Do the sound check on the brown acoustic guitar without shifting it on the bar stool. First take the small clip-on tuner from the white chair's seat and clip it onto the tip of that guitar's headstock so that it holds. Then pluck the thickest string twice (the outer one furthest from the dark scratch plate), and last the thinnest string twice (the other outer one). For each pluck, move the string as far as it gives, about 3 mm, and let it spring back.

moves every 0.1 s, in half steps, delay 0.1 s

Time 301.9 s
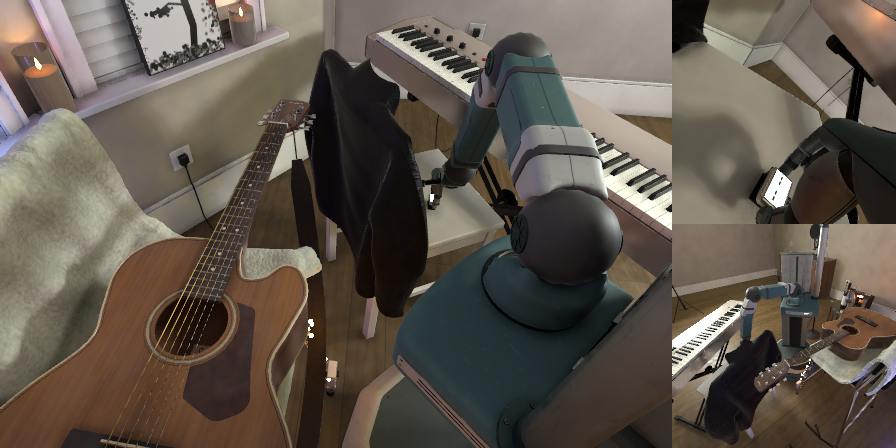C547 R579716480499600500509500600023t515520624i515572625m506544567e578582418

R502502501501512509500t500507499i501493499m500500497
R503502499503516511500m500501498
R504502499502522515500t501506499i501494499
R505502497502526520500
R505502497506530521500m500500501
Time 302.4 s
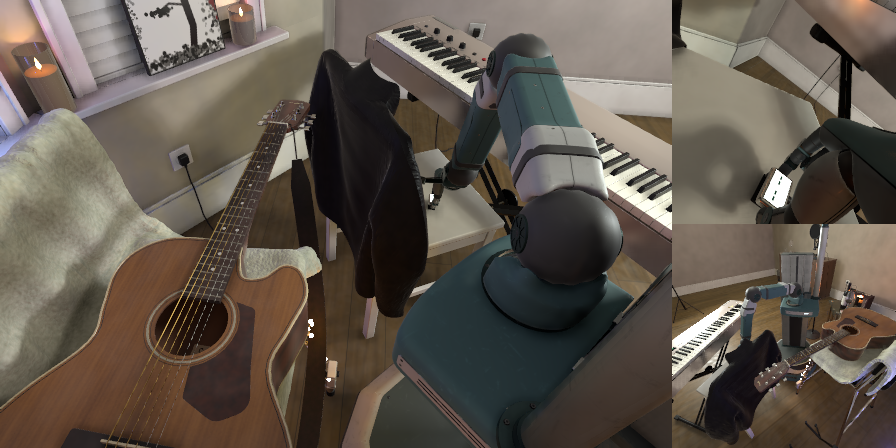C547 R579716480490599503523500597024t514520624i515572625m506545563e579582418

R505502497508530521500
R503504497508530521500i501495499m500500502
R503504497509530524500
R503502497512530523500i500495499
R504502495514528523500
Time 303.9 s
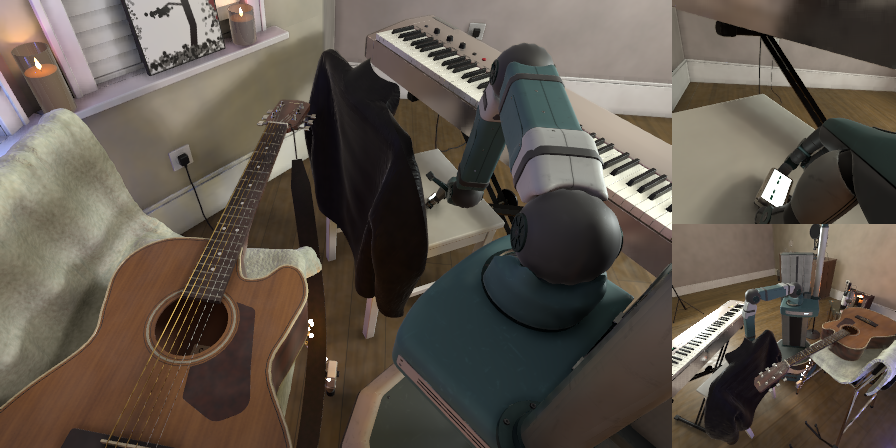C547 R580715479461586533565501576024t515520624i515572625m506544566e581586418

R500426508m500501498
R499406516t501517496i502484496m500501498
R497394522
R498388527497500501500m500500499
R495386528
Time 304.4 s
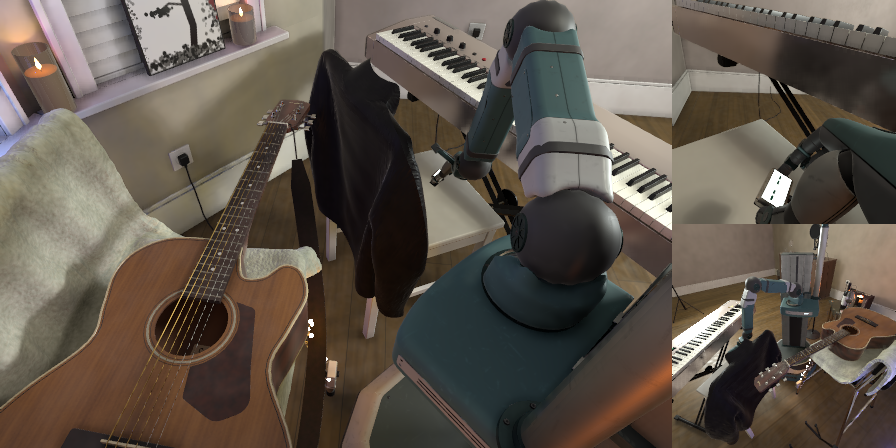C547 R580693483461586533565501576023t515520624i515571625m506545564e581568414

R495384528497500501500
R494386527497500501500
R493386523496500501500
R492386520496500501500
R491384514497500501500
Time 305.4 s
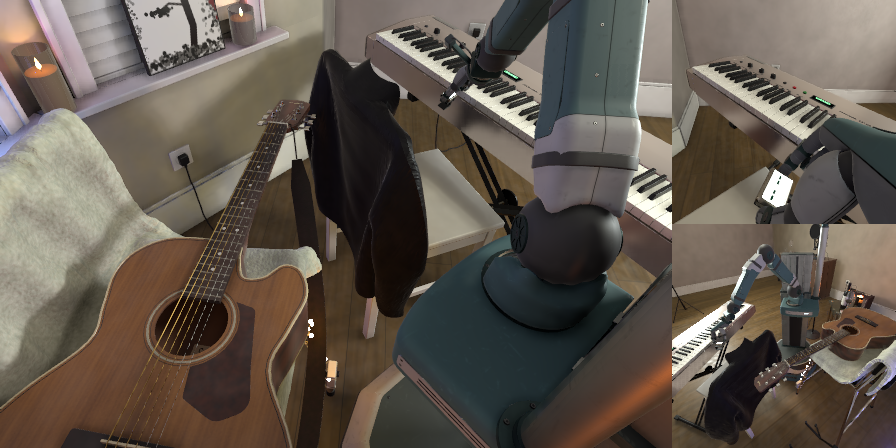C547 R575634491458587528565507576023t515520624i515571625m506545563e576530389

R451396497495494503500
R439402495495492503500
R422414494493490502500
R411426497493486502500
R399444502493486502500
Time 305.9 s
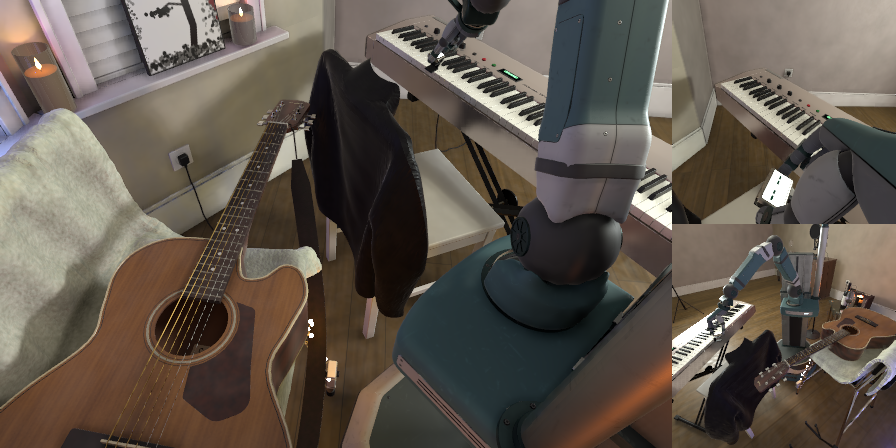C547 R561609490455587520559512580023t515520624i515571625m506545563e572521376

R390458503492484504500
R382472503493484502500
R379484504493482502500
R380496502493482502500
R380506502495482503500
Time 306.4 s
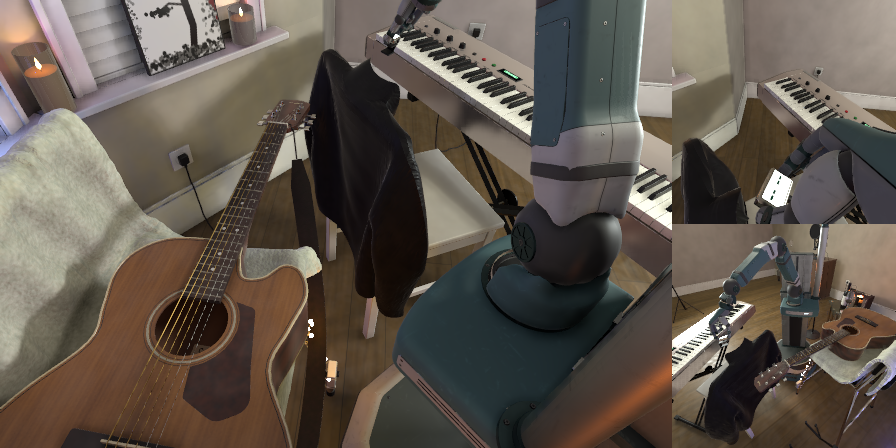C547 R533601490451587508546518587023t515520624i515571625m506545563e564522377

R382518501496484501500
R386532502497484501500
R392550504497484501500
R400560504499486502500
R415562503500488500500
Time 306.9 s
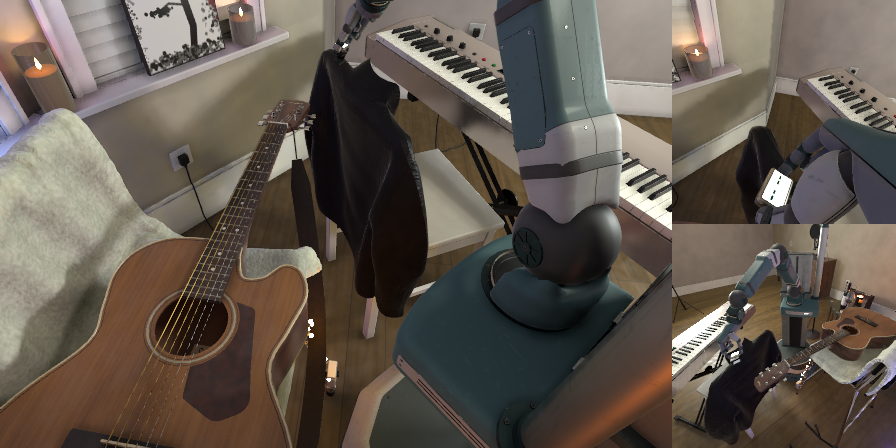C547 R504609491450587498533522592023t515520624i515571625m506545563e554529385

R432556502500490500500
R452544500500494500500
R469530499502496501500
R485514500
hold
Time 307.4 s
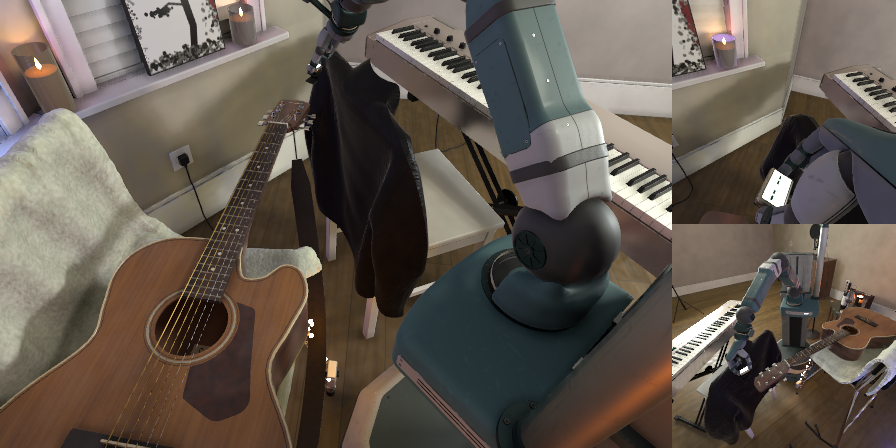C547 R491620491451587494527521594023t515520624i515571625m506545563e546537391

R498500499
hold
R501498498500500500500
hold
R497500501498498499500
R492504504499494496500
R486508504498490493500
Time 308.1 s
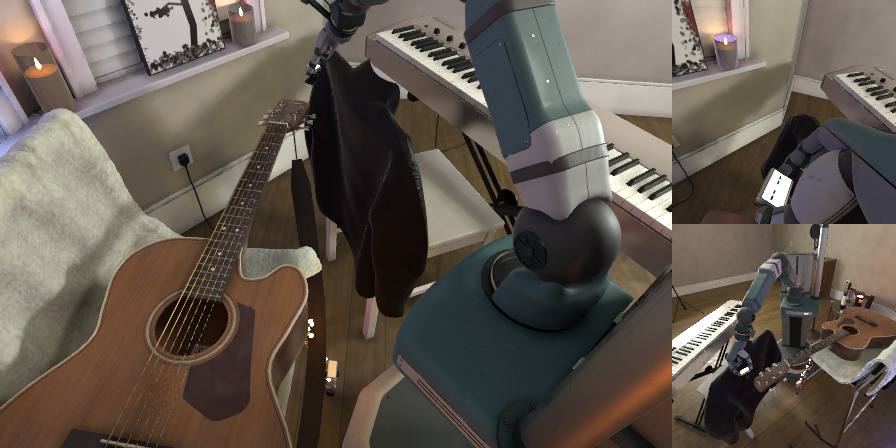C547 R491620491451587494527521594023t515520624i515571625m506545563e546537391

R481510507497484489500
R475514507498480487500
R468520509497476484500
R466528508497474484500
R466536508496476486500
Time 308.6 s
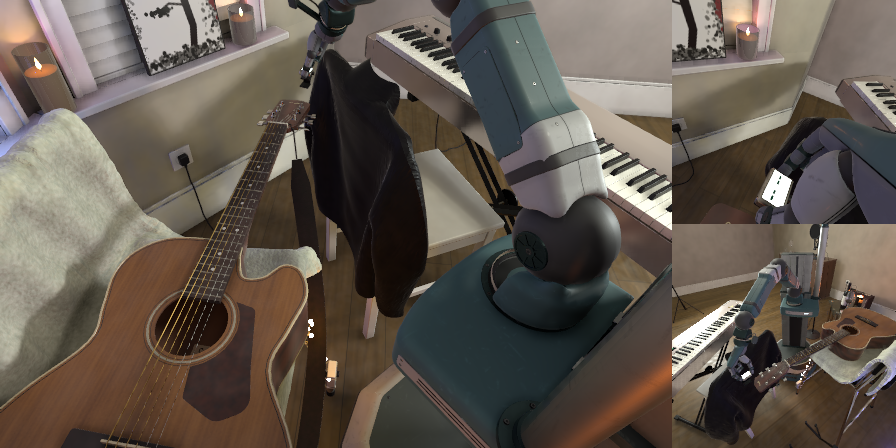C547 R486624492461591485514522597023t515520624i515571625m506545563e542544395

R472536504499482491500
R482532498
R490522497
hold
R498502499500500500500
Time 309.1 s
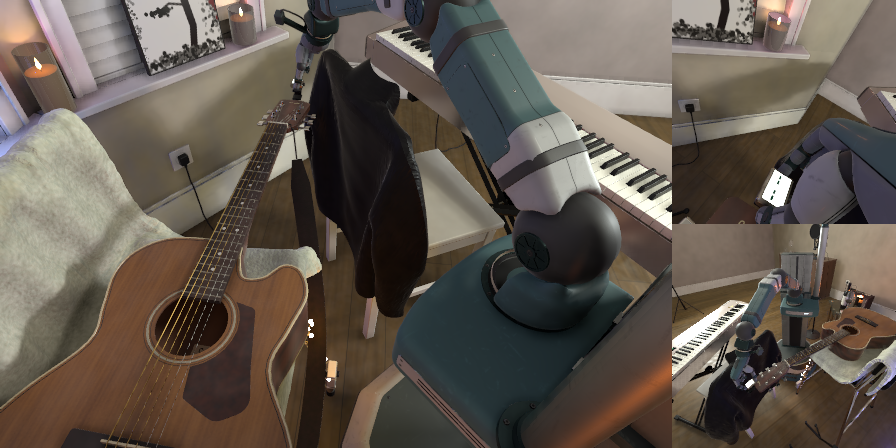C547 R480632493470593479504523597023t515520624i515571625m506545563e537553400

hold
hold
R500506500
R501514498500498500500
R499518496
R500516494500498500500
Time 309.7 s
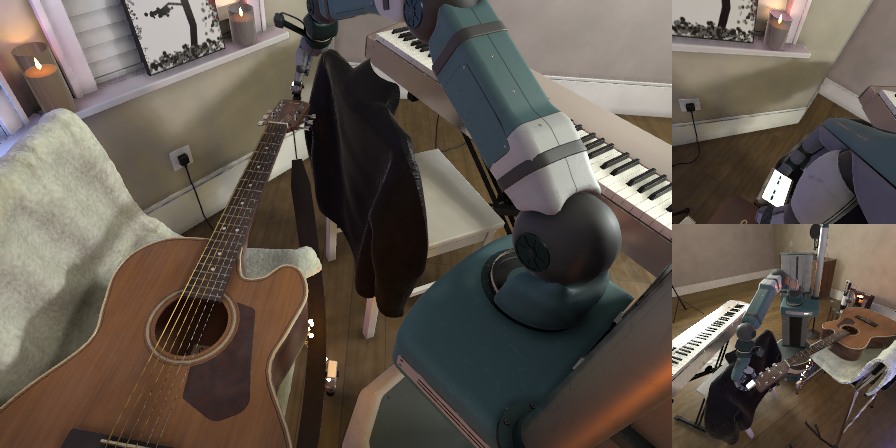C547 R480634493470593479503523597023t515520624i515571625m506545563e537553400

R500508487
R499500483500498500500
R497494482
R498494485499500502500
R500496487499504502500
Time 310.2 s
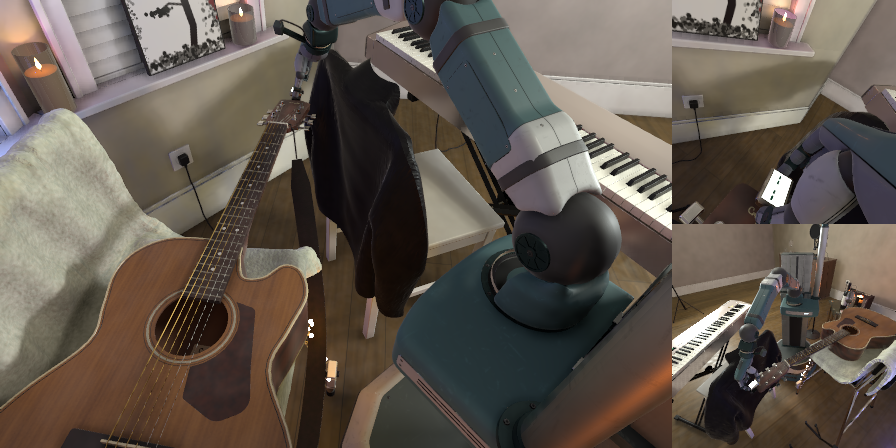C547 R480635490471593479502522597023t515520624i515572625m506545563e537551398

R499496489499506504500
R500496492499506504500
R500496492499504504500
R500496492499504504500
R500496494499506504500
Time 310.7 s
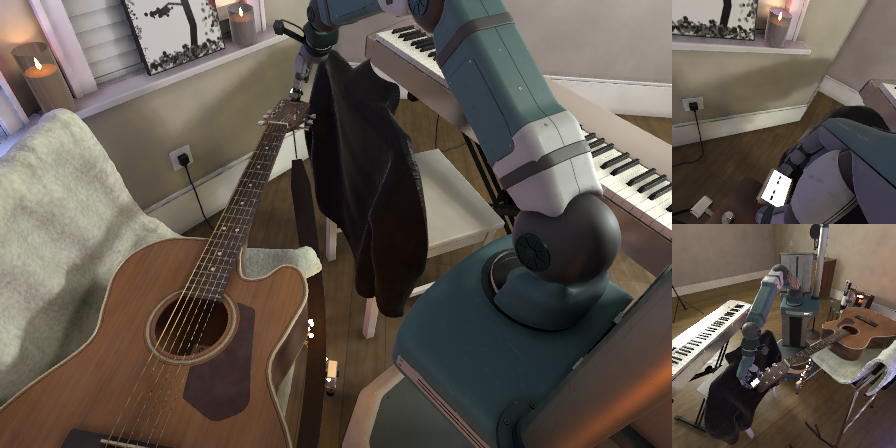C547 R480635487467592480505523597023t514520624i515572625m506545563e538548397

R501496496499506504500
R501496496
R501496496499502502500
hold
hold
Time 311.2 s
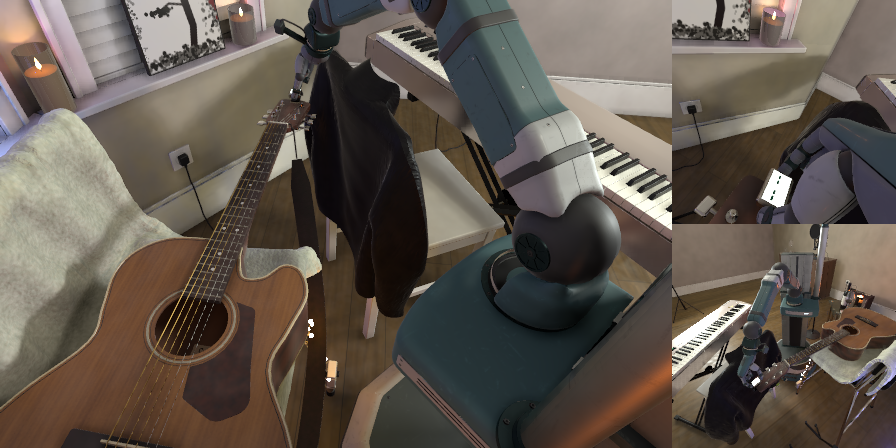C547 R480634486465592481508523597023t514521624i515572625m506545563e538547396

R501498498499502502500
R501498498501506504500
R501498498501506504500
R501500498501506504500
R500500500501506504500
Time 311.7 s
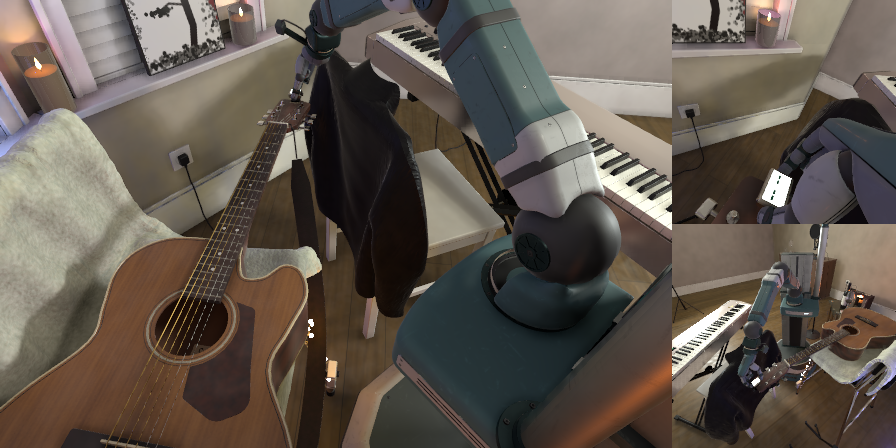C547 R480634486462591483511523597023t513521624i515572625m506545563e538546395

R500502500501506504500
R501506498
R501510498499504502500
R500510500
hold
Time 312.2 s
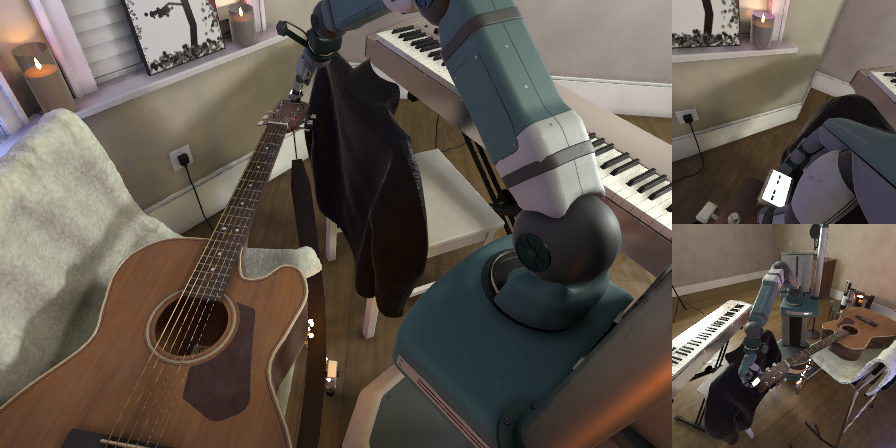C547 R479635486458590485514523596023t513521624i515572625m506545563e539545395

R500506500500500500500
hold
hold
R501510498
R501516498
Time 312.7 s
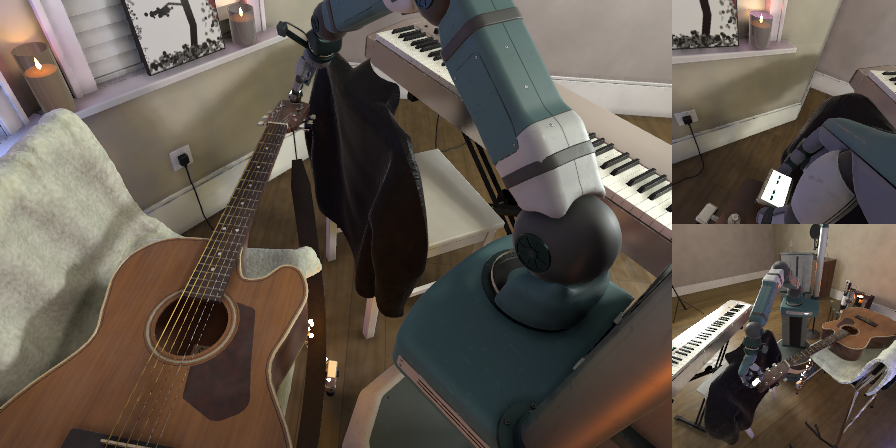C547 R479635486458590485514523596023t514520624i515571625m506545563e539545395

R500518500
R500514500
R500512500
R500514500
R500514500
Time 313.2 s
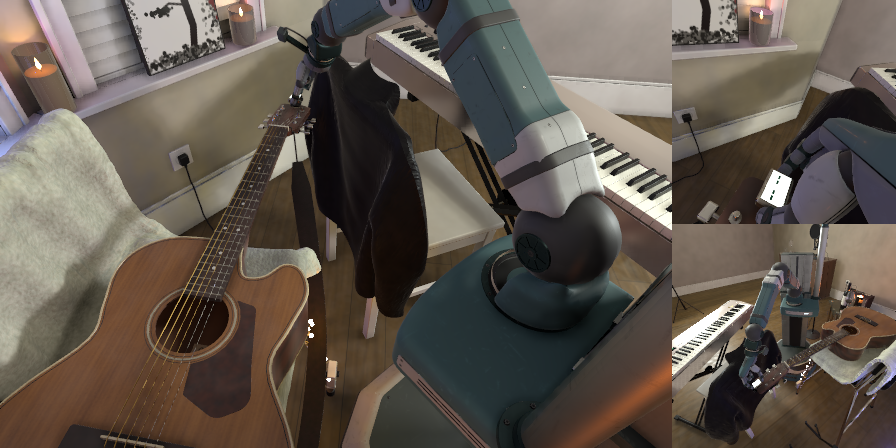C547 R479638486458590485514523596023t514520624i515571625m506545563e538547396

R500512500
hold
hold
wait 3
R501506498
R501510498
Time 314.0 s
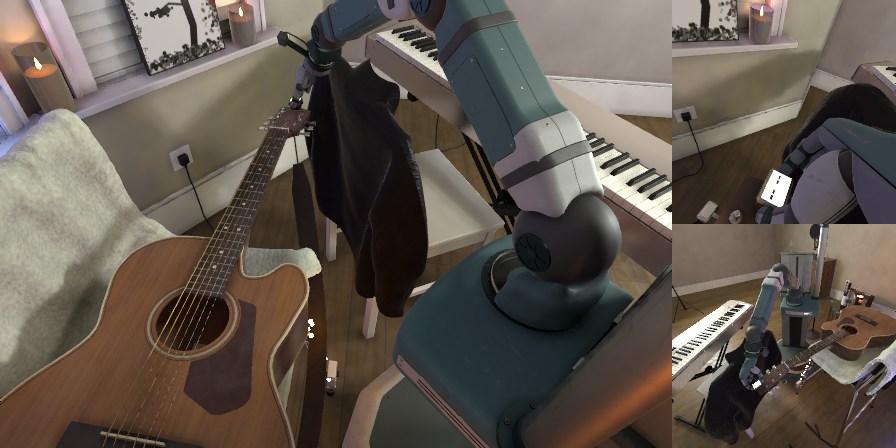C547 R479640486458590485514523596023t514520624i515571625m506545563e538548396

R500514500
R500512500
R500512500
R501512498
R499512497
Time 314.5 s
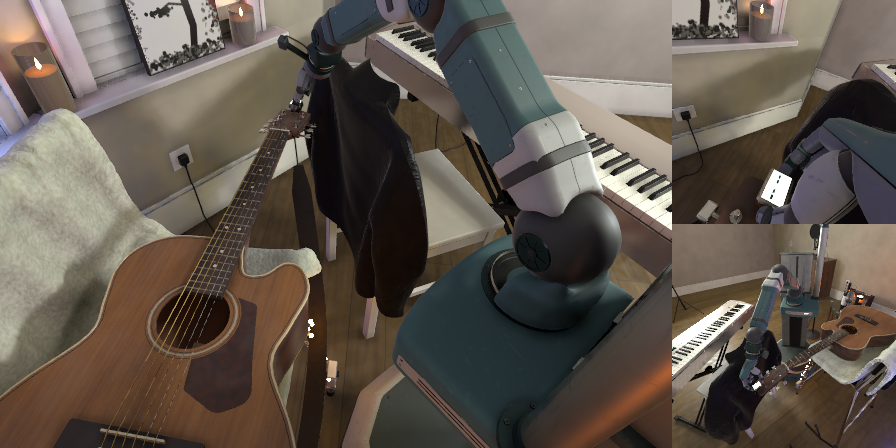C547 R480643486458590485514523596023t515521624i515572625m506545563e538549397

R499512497
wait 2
R501504498
hold
R501502498
R501494498
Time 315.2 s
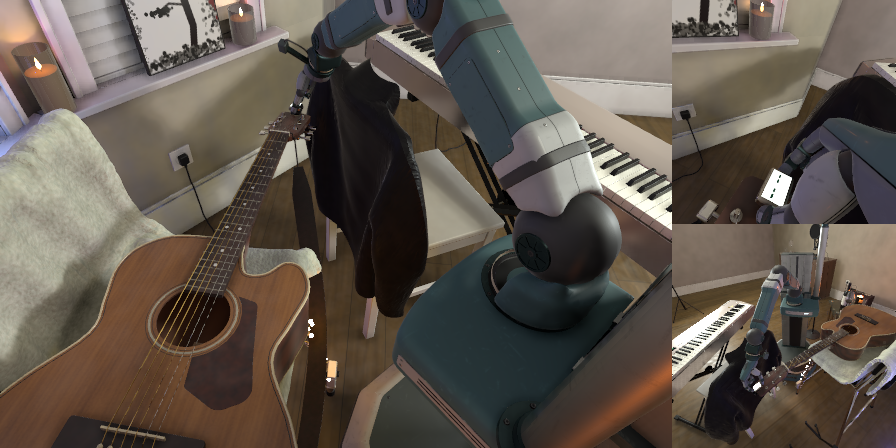C547 R479644486458590485514523596023t515521624i515572625m506545563e537549397

R501486498
R501480498
R500474500t501514497m500500499
R500476500
R498478499
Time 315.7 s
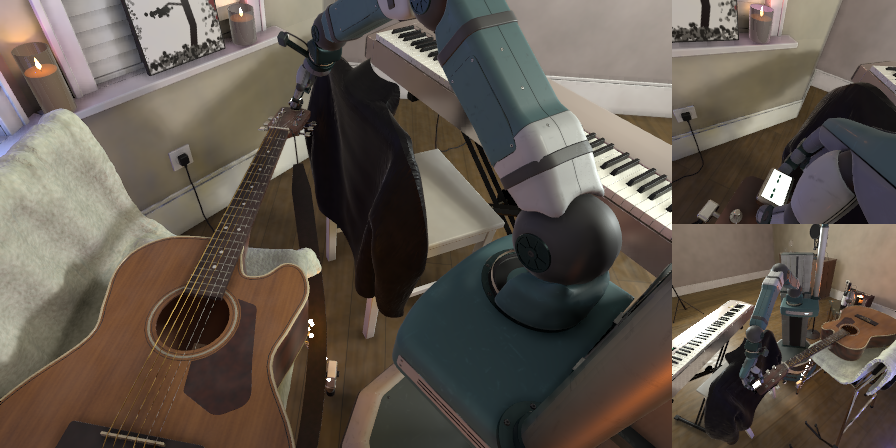C547 R479640486458590485514523596023t515521624i515572625m506545563e538547396

R500478500
R500480500
R500486500
hold
hold
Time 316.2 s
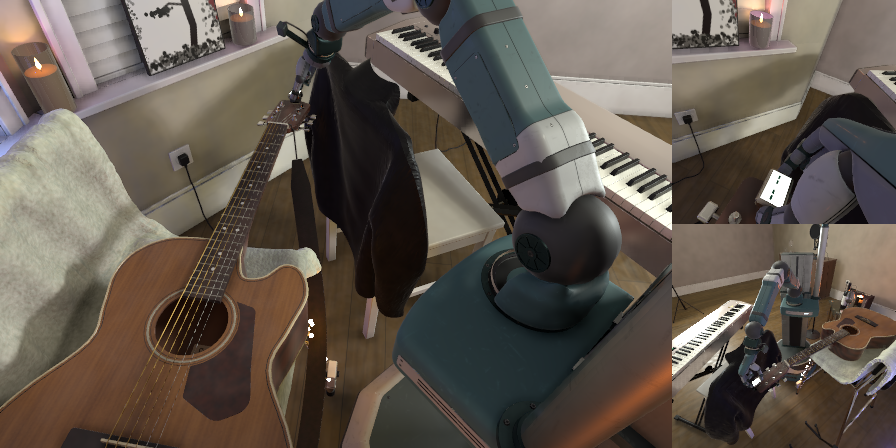C547 R480635486458590485514523596023t515520624i515572625m506545562e539545395

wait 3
Rt501511498i502490498
Rt500503500i500498500
Rt500499500i500502500
Rt500497500i500504500
Ri500503500
hold
Rt500499500
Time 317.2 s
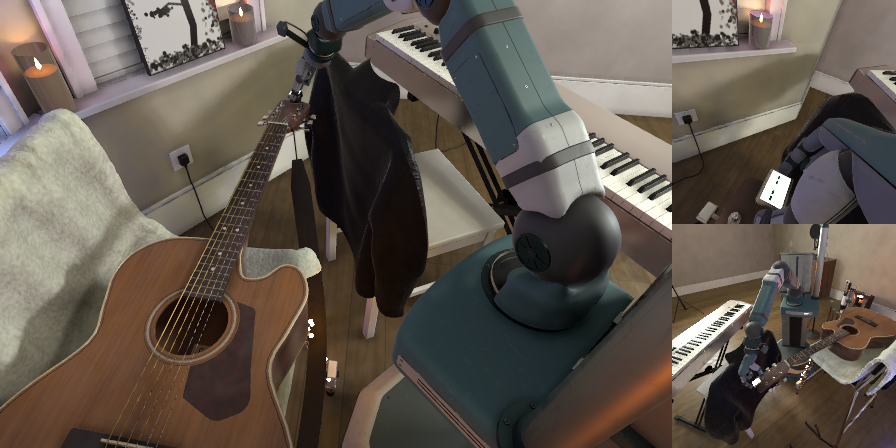C547 R480635486458590485514523596028t515517624i515575625m506545562e539545395

Ri500501500m500499503
Rm500499507
Ri500501500m500498507
Ri500501500m500499507
Rm500500505
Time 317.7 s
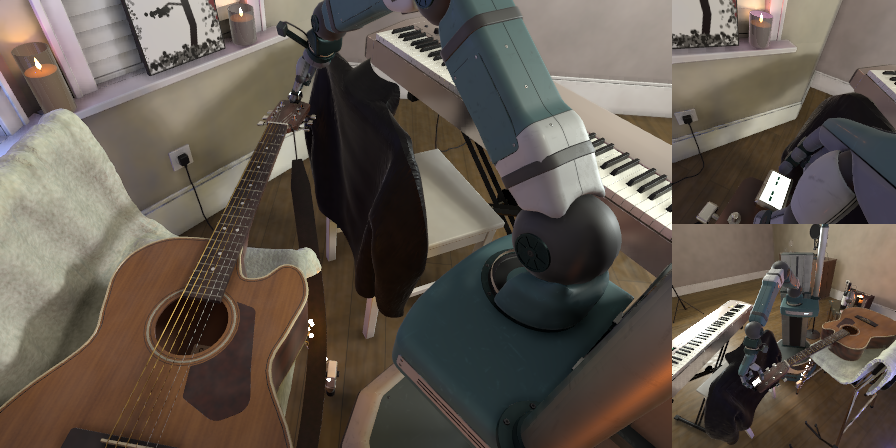C547 R480635486458590485514523596029t515516624i515576625m506543568e539545395

hold
R499494502t501495500i500506500m500501502
R500482506
R498466506i500504500
R494446498500498500500
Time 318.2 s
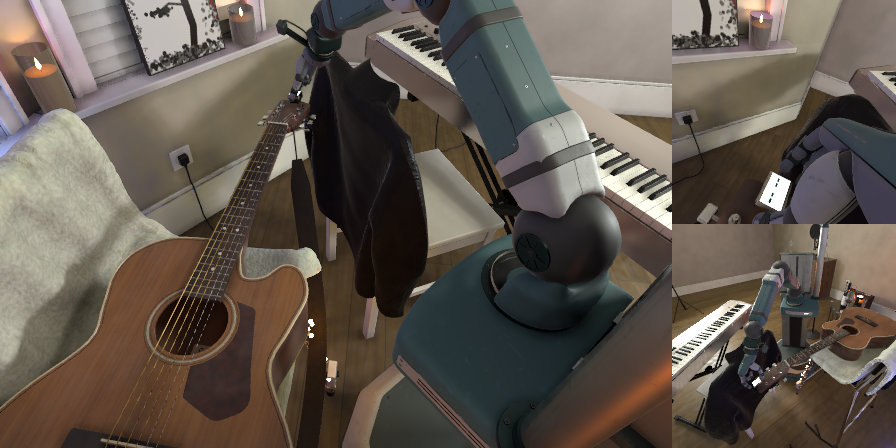C547 R479634486458590485514523596035t515513624i515581625m506544574e539545395

R487434481501492498500
R477430453502484494500
R470436428502478494500
R467446410502476492500
R468454402502474492500
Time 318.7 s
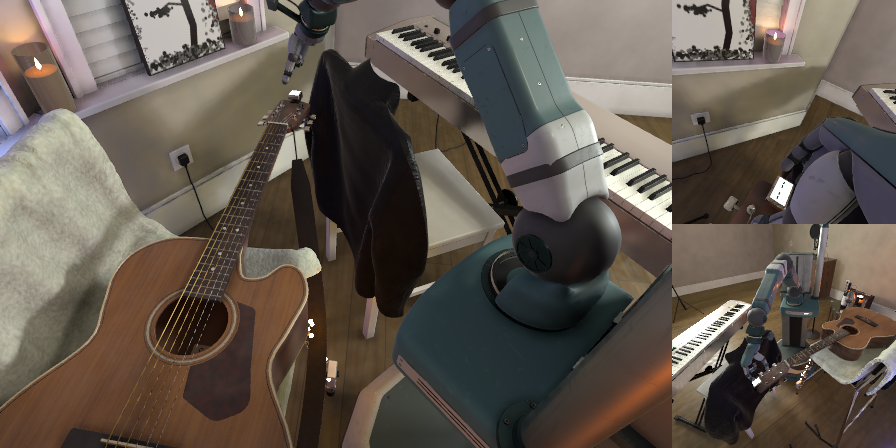C547 R475619478462591482506521598037t515511624i515582625m506544574e540536387

R470464396502472492500
R473470391502472492500
R476478390502472492500
R476482388502470492500
R476486388502470492500
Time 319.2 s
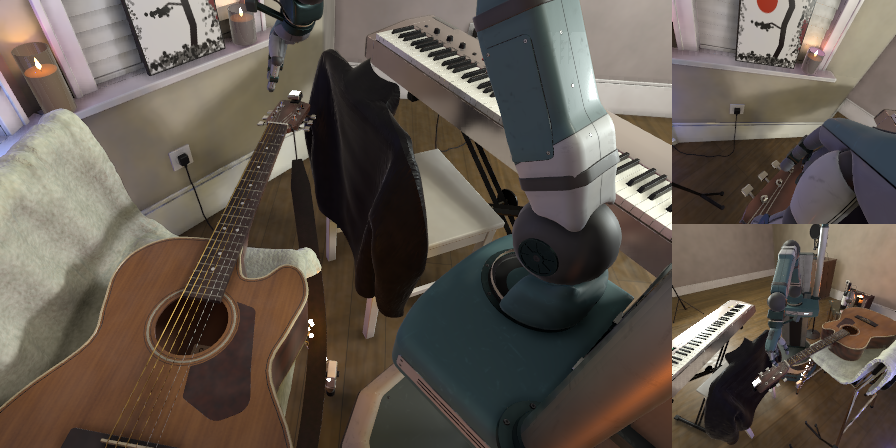C547 R469610452473594478484519597037t515511624i515582625m506544574e542524371

R475490387502468492500
R472494389502466492500
R470496388501466490500
R471498386501466490500
R471500386500464492500
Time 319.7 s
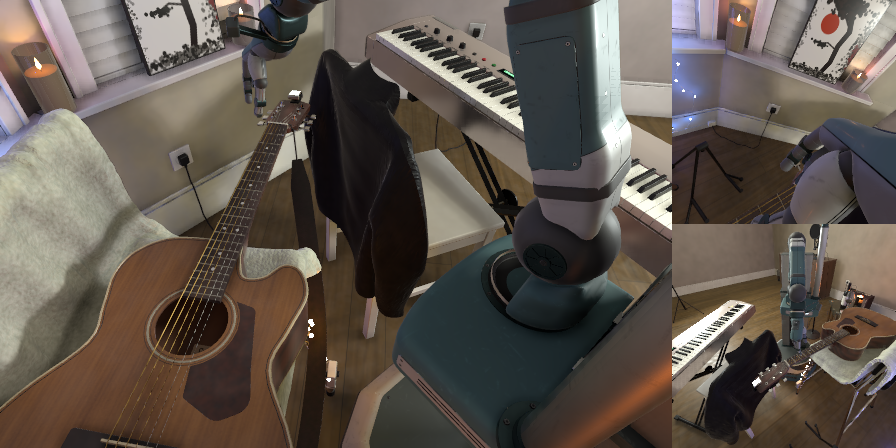C547 R464608427485596475461517590037t515511624i515582625m506544574e546517358

R469502385502464492500
R466504387502464492500
R466506387501462490500
R466506387501462490500
R468504387502462492500
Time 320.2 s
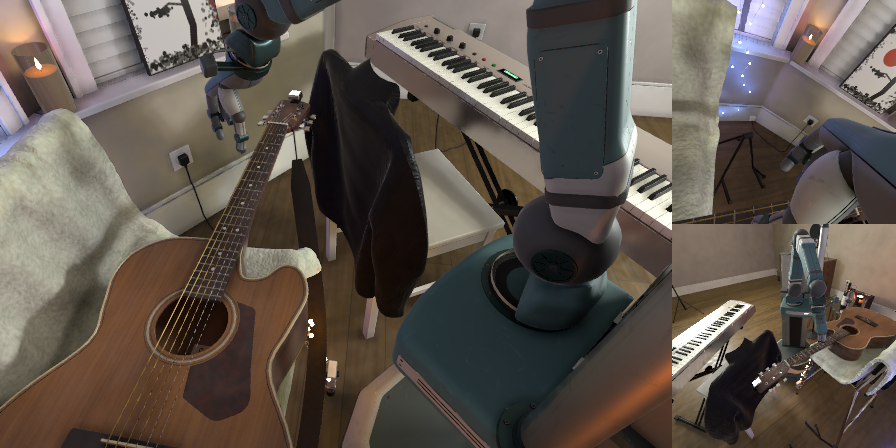C547 R457608396502597475433520572037t515511624i515582625m506544574e547515349

R472504389502462492500
R478506388502462492500
R482506390502464492500
R489504388502464492500
R493504389502462492500
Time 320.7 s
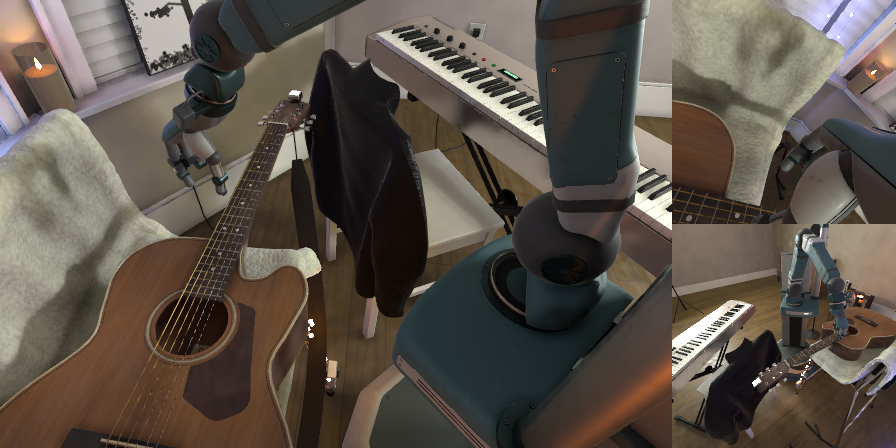C547 R452610369517597481415524547037t515511624i515582625m506544574e545514343

R499504391502462492500
R502504392502462492500
R508504394502462492500
R511504397504464493500
R514504410504468495500
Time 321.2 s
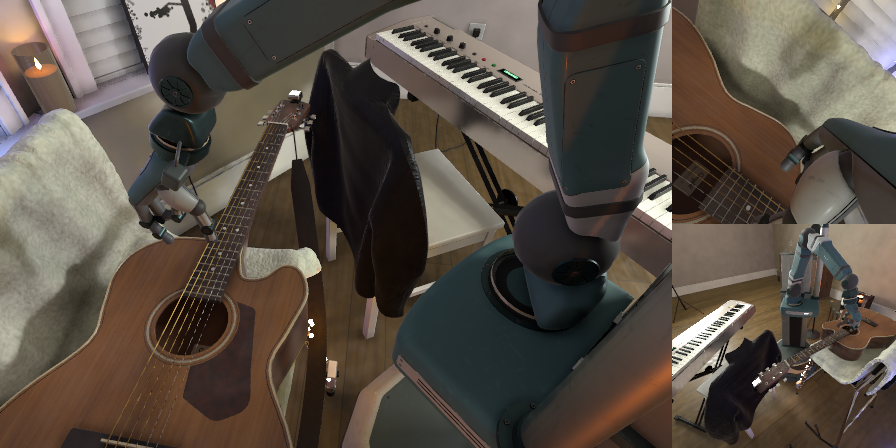C547 R453611343528596492406529517037t515511624i515582625m506544574e545514337

R513502426501474496500
R511502445501482496500
R508500463501488496500
R504500480
hold
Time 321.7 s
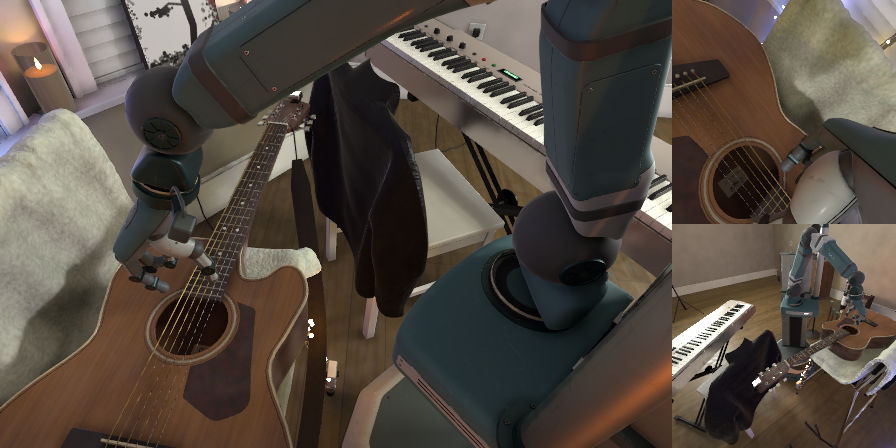C547 R456611327533594501406533497037t515511624i515582625m506544574e545514333

hold
hold
R500510500
R497520501
R496532501
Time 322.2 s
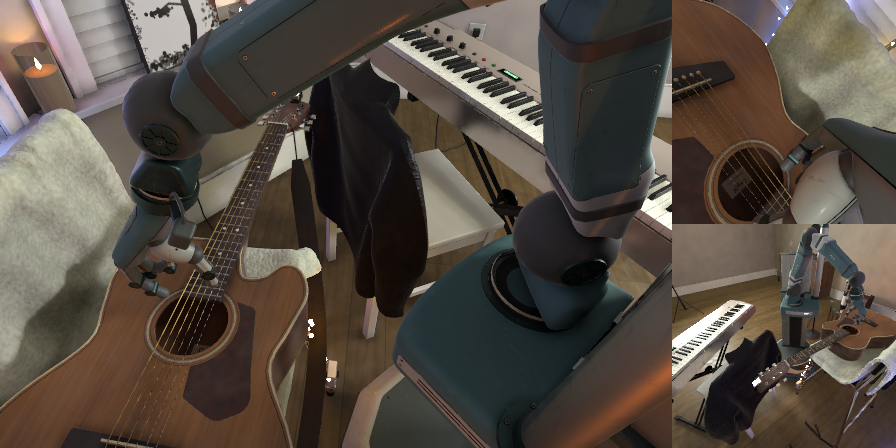C547 R456612326533594501406533497037t515511624i515582625m506544574e545514333

R496536501
R497532501
R497524501
R499512502
hold
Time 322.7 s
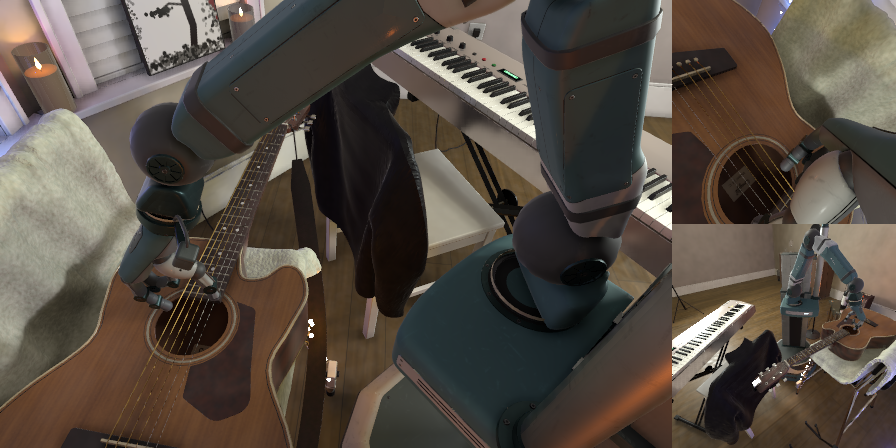C547 R455620327533594501406533497037t515511624i515582625m506544574e541515333

hold
R500500500
hold
R500504500
R502510501
R504512501
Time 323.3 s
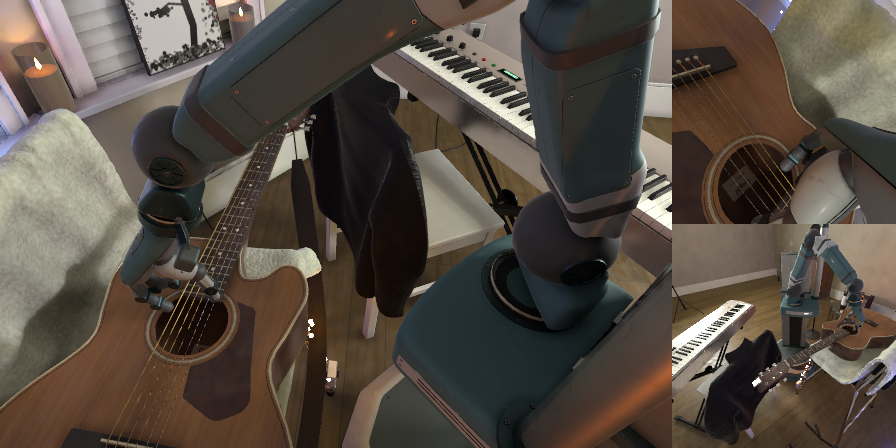C547 R455621327533594501406533497037t515511624i515582625m506544574e540516333

R504508499
R506504500
R509502499
R511502499500500500500
R511502499
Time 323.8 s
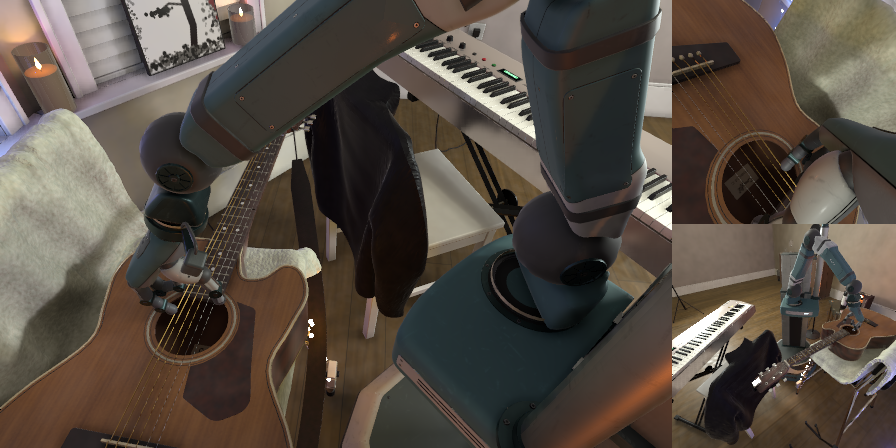C547 R456622327533595501406533497037t515511624i515583625m506544574e541515333

hold
R504504499
hold
Ri501497500
Ri501497501
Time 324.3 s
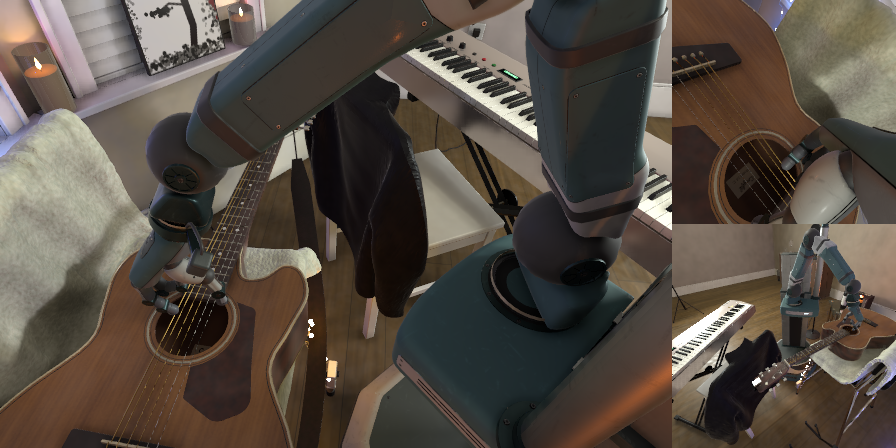C547 R457622326532595501405532497038t515511624i515584625m506544574e542515333

Ri501496501
hold
R504500499
R504492499i500496500
R500486500i500497500
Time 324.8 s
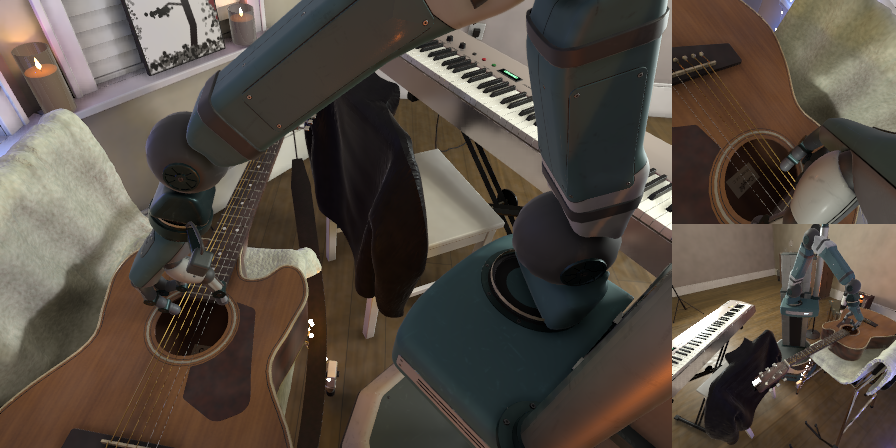C547 R457621326532595501405532497037t516511624i515583626m506544574e542515333

R493484502
R489488501
R489500501i500500499
R491508501i500502499
R496512501
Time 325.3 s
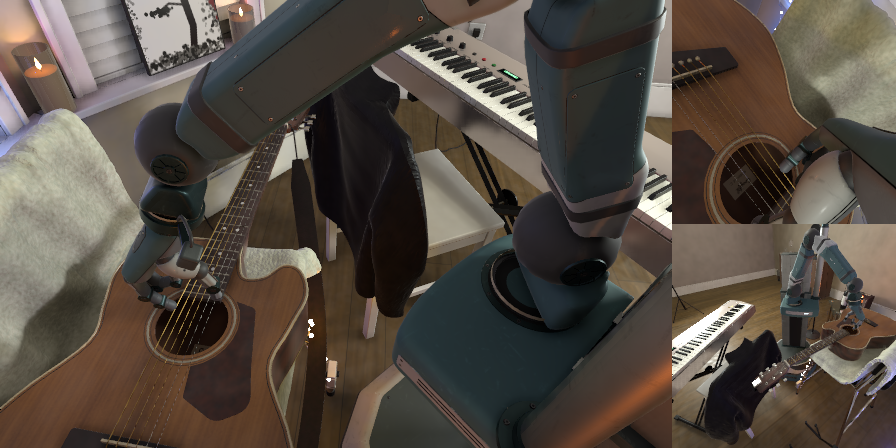C547 R455620327533594501406533497036t515511624i515580625m506544574e541515333

R500512500i500502500
R503510499
R506506500
R509504499
R509502499
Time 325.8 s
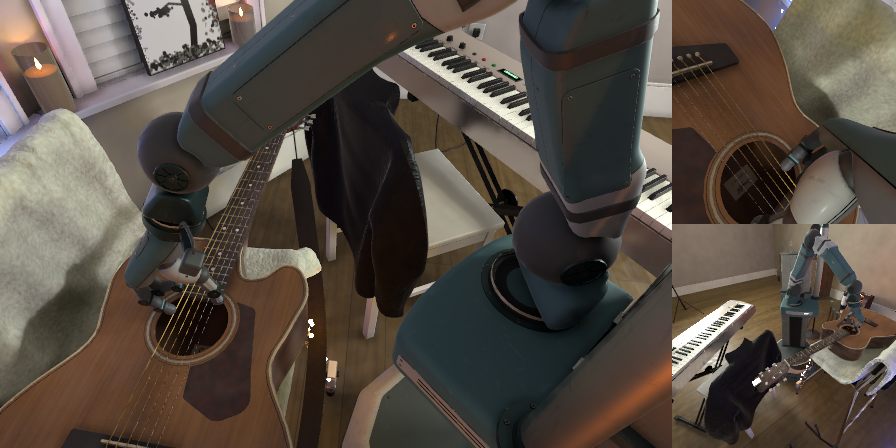C547 R456622327533595501406533497037t515511624i515582625m506544574e540516333

R511502499
hold
R506502500i500499501
R504500499i500498501
R504492499i500497501
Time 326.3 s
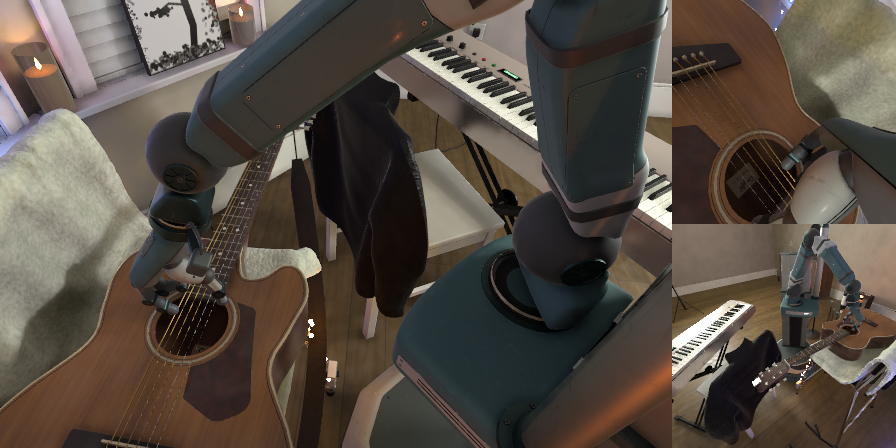C547 R457622326532595501405532497038t516511624i515585625m506544574e542515333

R500486500i501496500
R493484502
R491486501i501495500
Ri499500500
Ri500501500
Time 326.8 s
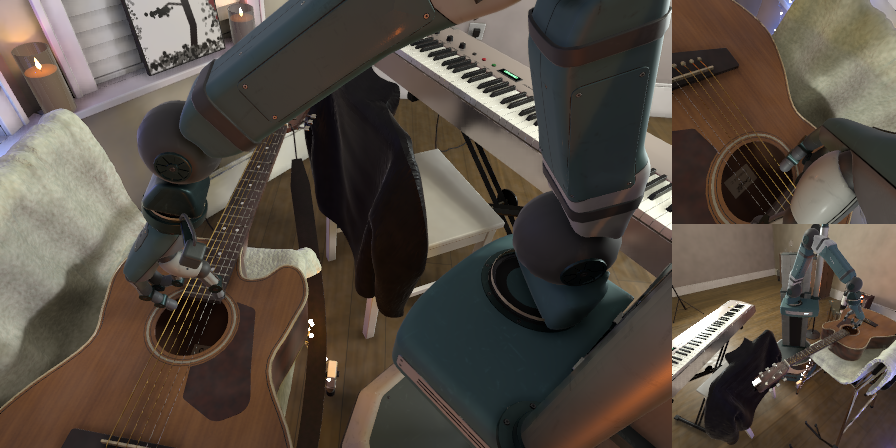C547 R456619327533594501406533497036t516511624i516581626m506544574e542515333

hold
Ri500501500
R506500500
R517496499
R531496495500498500500
R544498493
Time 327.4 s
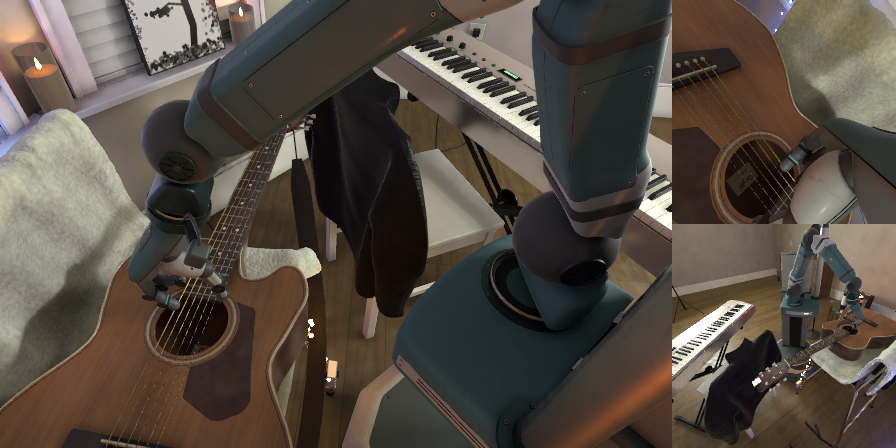C547 R458618326533594501406533497037t515511624i515582626m506544574e544514333

R546504493500498500500
R537508497
R522512496
R511514497
R505514497
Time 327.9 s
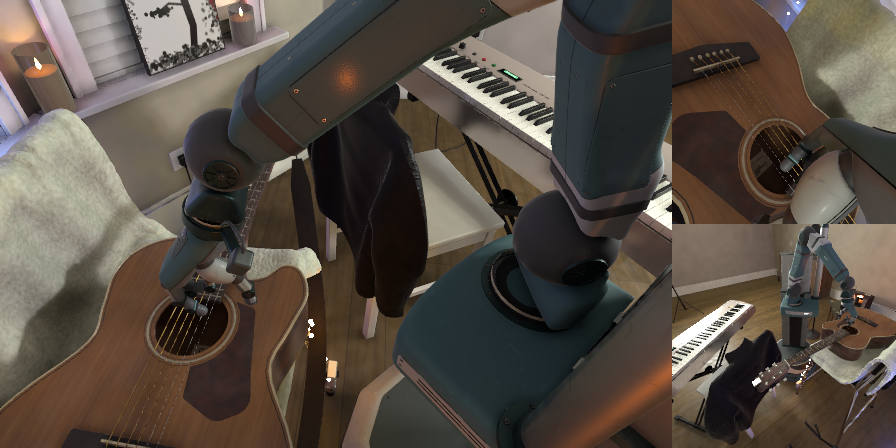C547 R467620325533595501406533496037t515511624i515582626m506544574e551512333

R504512499
R504508499500498500500
R506504500
R509504499
R511502499
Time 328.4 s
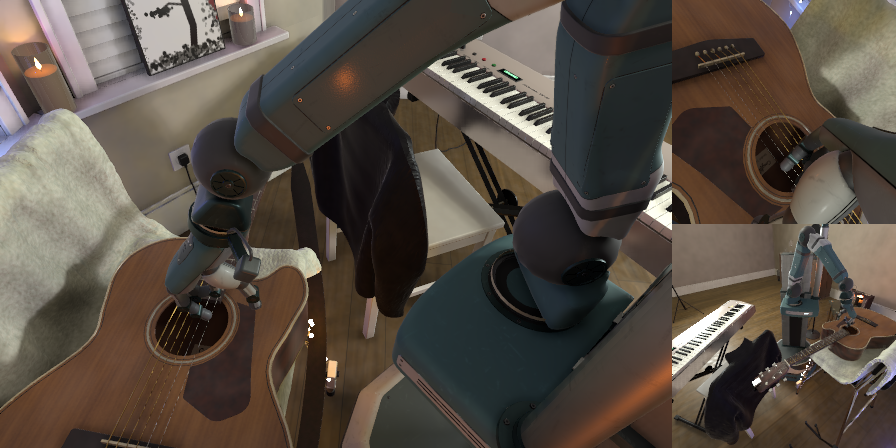C547 R468622325532595502405532495037t515511624i515582626m506544574e550512333

R511502499
hold
Ri501498500
hold
Ri501497500
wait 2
R503496499i501497500
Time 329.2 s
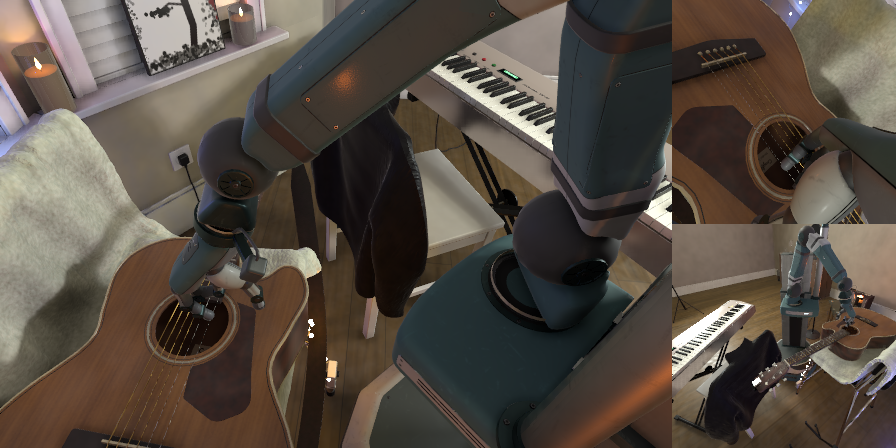C547 R469622325532595502405532495038t516511624i515584625m506544574e552512333

R503488499i501496500
R498484499
R491484501
R489494503i500499500
R489506501i499501500
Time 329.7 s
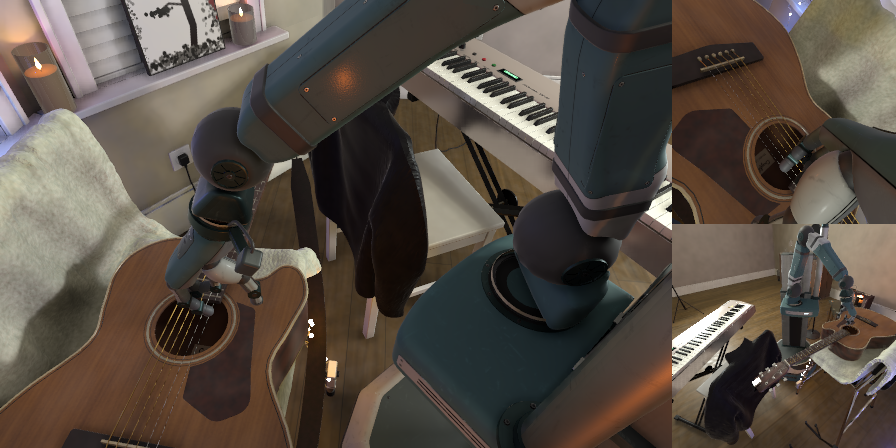C547 R468619325533595502406533495036t516511624i516580625m506544574e552512333

R494512500i499502500
R500512500
R502512501
R504508499
R506506500
